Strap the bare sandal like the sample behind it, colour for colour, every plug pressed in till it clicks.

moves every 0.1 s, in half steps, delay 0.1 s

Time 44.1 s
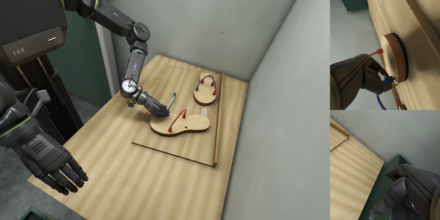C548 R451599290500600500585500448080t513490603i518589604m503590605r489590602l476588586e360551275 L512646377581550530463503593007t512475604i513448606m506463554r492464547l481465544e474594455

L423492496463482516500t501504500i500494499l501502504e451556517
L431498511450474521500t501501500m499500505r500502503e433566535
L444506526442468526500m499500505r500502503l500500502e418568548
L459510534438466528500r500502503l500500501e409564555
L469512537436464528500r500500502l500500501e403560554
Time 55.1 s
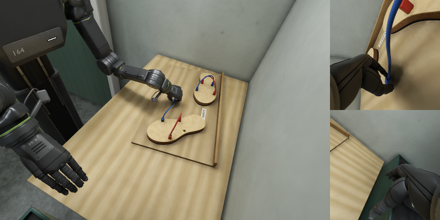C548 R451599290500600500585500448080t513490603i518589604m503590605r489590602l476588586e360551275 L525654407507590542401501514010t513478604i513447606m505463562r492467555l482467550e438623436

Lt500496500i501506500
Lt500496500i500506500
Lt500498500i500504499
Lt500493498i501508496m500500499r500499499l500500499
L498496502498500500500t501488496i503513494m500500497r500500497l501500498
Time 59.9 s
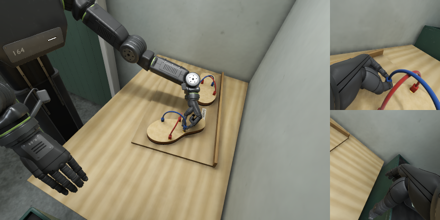C548 R451599290500600500585500448080t513490603i518589604m503590605r489590602l476588586e360551275 L534644356448564443422492562003t513474604i514453605m505462553r491465547l482465543e473594422

L496514502
hold
hold
hold
hold
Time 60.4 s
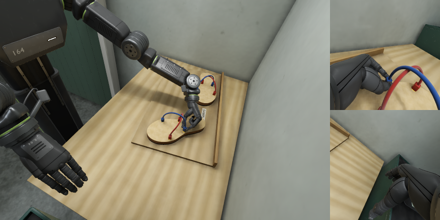C548 R451599290500600500585500448080t513490603i518589604m503590605r489590602l476588586e360551275 L534646356448563443422492562003t513474604i514453605m505462553r491465547l482465543e475588420

hold
Lt502477491i504522490r500499500
Lt504466482i507532480l500500501
L492502503t505464480i508534477
L492502503500500502500i508535477l500499500e506488495
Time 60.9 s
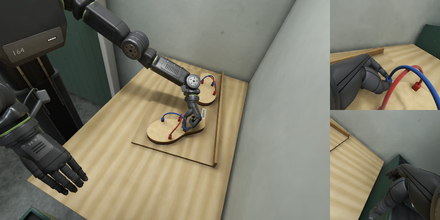C548 R451599290500600500585500448080t513490603i518589604m503590605r489590602l476588586e360551275 L534646356448564443422492562002t513473604i514454606m505462553r491464547l482465543e475588420

Lt505465481l500500499
hold
hold
hold
hold
R498500502 Le490520505
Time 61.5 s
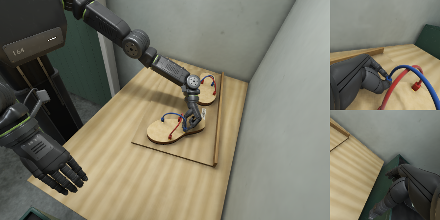C548 R451599290500600500585500448080t513490603i518589604m503590605r489590602l476588586e360551275 L534646356448563443422492562002t513472604i514453606m505462553r491464547l481465543e476587420

R498508502e502510500 L494500505e483544512
R498518502e504520500 Le477564516
R500528502e504530500 Le478574518
R500536502e504538500 L492500503e480574518
R500540502e504544500 Li508536476e485572516
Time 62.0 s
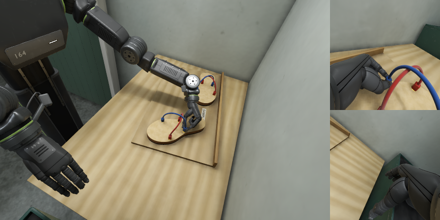C548 R451603290500600500585500448080t513490603i518589604m503590605r489590602l476588586e359554275 L534646356448563443422492562002t513472604i513453606m505462553r491464547l481465543e473595422

R498542502e502546500 Le489566513
R498542502e502544500 Le493558511
R498536502e502540500 L494502503e497546506
R498528502e504530500 Le498534504
R498516502e504520500
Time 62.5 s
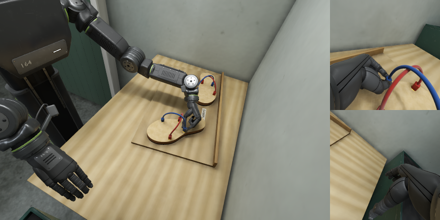C548 R451611290500600500585500448080t513490603i518589604m503590605r489590602l476588586e360562275 L534646356448563443422492562002t513471604i514453606m505462553r491464547l481465543e471609425

hold
hold
hold
L496504504494500505500
L499508508489500509500
L499514508489500509500
